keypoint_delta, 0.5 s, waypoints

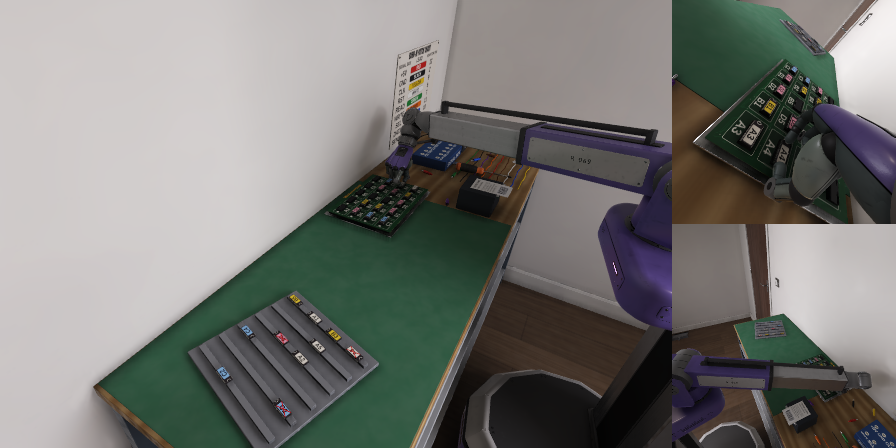R 235 637 1202, 3 100 -5, -54 -2 -84, 11, tips 17 25 104, 19 69 104, 7 33 70, -8 29 64, -17 31 57. Base. Camera 654, 1 55 83, 100 -2 0

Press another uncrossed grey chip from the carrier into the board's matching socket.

R496477485503500507498501499t500499500i500501500m500500500r499500499l501500500 B500499500
